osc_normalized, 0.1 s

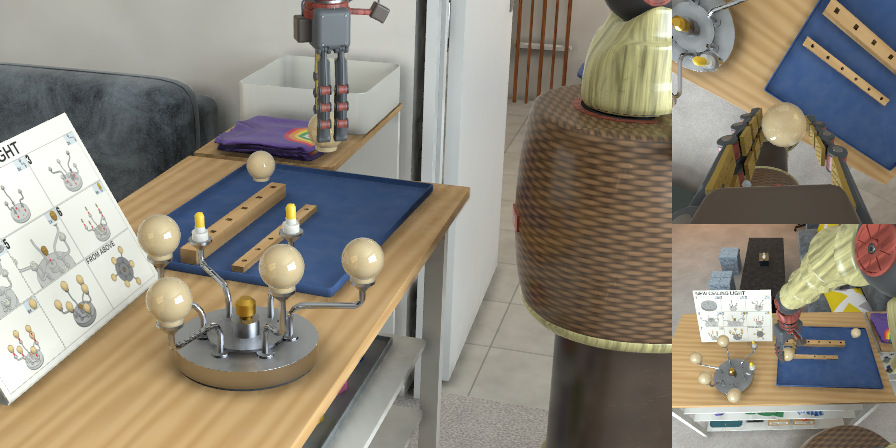R 502 32 1128, 0 -1 -100, 28 -96 1, 55. Base. Camera 436 1673 1602, 3 -93 -36, -100 -3 0

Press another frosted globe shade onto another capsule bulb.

[0.055, 0.160, 0.045, -0.003, 0.003, 0.084, 0.31, 0.000, 0.000, 0.000]
